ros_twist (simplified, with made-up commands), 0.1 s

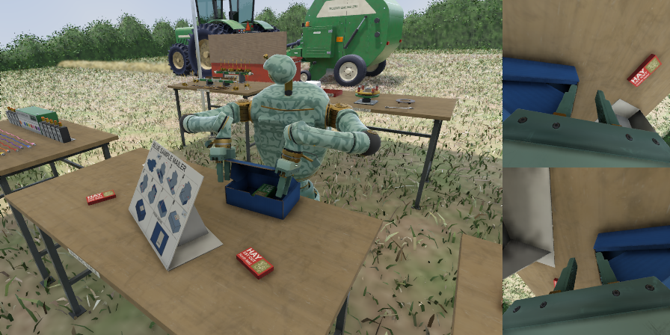R 599 -133 121, 30 10 -95, -95 13 -29, 36. L 635 111 121, 24 -17 -95, 95 -14 27, 36. Base. Camera 1479 347 623, -84 -35 -42, -37 93 -4

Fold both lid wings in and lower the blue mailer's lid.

right_twist: {linear: {x: 0.030, y: -0.006, z: -0.041}, angular: {x: 0.01, y: 0.04, z: 0.00}}
right_gripper: {position: 0.036}
left_twist: {linear: {x: 0.011, y: 0.049, z: 0.035}, angular: {x: -0.01, y: 0.09, z: 0.03}}
left_gripper: {position: 0.040}
cmd_vel: {linear: {x: 0.000, y: 0.000}, angular: {z: 0.00}}
